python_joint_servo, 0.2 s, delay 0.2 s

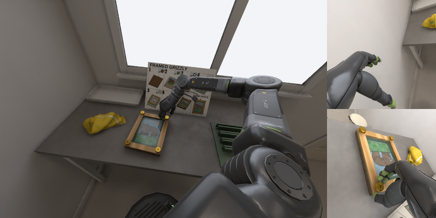R joints 99 72 -109 92 -51 64 97, 424 -343 50, 1 0 -100, 2 100 0, 32, tips 15 23 125, 23 70 126, 6 70 126, -10 40 65, -22 39 58. L joints 59 120 -19 124 114 -74 21, 296 406 349, 0 0 -100, -100 0 0, 96, tips 15 12 123, 21 -106 124, 4 -106 125, -13 -107 122, -28 -104 102. Torso joints 232. Base. Head -36 41. Camera 106 -50 542, 55 -45 -71, -59 -81 6
right.servo_j([1.730, 1.256, -1.910, 1.614, -0.893, 1.121, 1.689])
right.gripper.move(0.032)
right.move_thumb(0.015, 0.023, 0.125)
right.move_index(0.023, 0.070, 0.126)
right.move_middle(0.006, 0.070, 0.126)
right.move_ring(-0.010, 0.040, 0.065)
right.move_little(-0.022, 0.039, 0.058)
left.servo_j([1.026, 2.088, -0.338, 2.164, 1.984, -1.290, 0.373])
left.gripper.move(0.096)
left.move_thumb(0.015, 0.012, 0.123)
left.move_index(0.021, -0.106, 0.124)
left.move_middle(0.004, -0.106, 0.125)
left.move_ring(-0.013, -0.107, 0.122)
left.move_little(-0.028, -0.104, 0.102)
torso.move(0.232)
base.move(0.000, 0.000, 0.000)
head.move(-0.630, 0.707)

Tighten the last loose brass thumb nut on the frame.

right.servo_j([1.711, 0.963, -1.907, 1.366, -0.952, 1.650, 0.940])
right.move_little(-0.022, 0.039, 0.059)
left.servo_j([1.027, 2.088, -0.337, 2.164, 1.985, -1.291, 0.373])
